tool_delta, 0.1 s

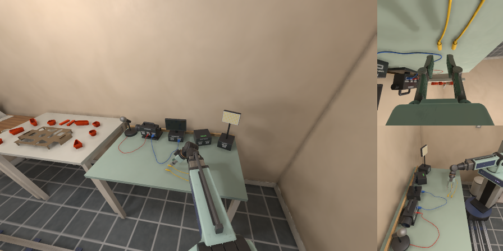R -112 754 633, -56 80 21, -34 0 -94, 28. Base. Camera 819, 0 57 82, 100 0 0

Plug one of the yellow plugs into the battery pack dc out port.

R500499513499501500500 B500500500
